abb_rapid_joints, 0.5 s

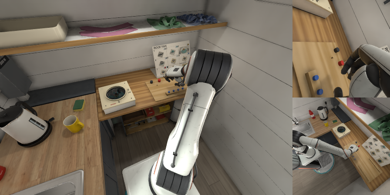R joints 44 26 98 46 47 -133, 618 -372 106, 22 -26 -94, 87 49 7, 25, tips 22 31 158, 24 93 157, 9 62 105, -14 58 93, -31 56 84. Torso joints 558. Camera 15 123 725, 63 -27 -73, -40 -92 0
MoveAbsJ [44.4,26.1,98.2,46.1,46.6,-133.2], vmax, fine, tool0;
g_MoveTo 25.0;
Set_thumb [22.4,31.1,158.3];
Set_index [24.2,93.0,156.9];
Set_middle [8.8,61.8,105.3];
Set_ring [-14.1,57.6,93.4];
Set_little [-30.7,55.9,84.5];
Set_torso [558.2];

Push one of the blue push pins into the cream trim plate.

MoveAbsJ [49.7,31.2,96.3,55.3,33.5,-130.4], vmax, fine, tool0;
g_MoveTo 11.5;
Set_thumb [24.2,41.7,153.8];
Set_index [25.0,86.8,154.8];
Set_middle [8.8,61.9,103.9];
Set_ring [-14.1,57.6,92.5];
Set_little [-30.1,55.9,83.5];
